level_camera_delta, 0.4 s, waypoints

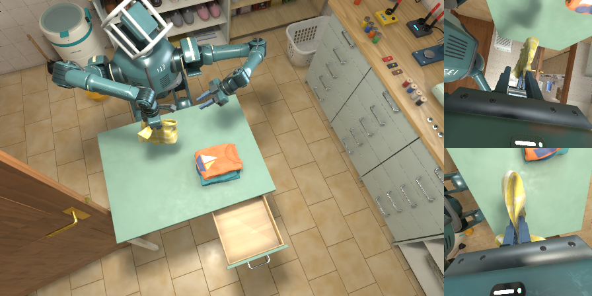R -273 1089 581, 1 100 -1, 28 -1 -96, 5. L -91 1076 688, -83 50 -26, 29 -1 -96, 30. Base. Camera 2184, 0 92 40, 100 0 0

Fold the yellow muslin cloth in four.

R500500500500500500502 L500500500500500500500 B500500500
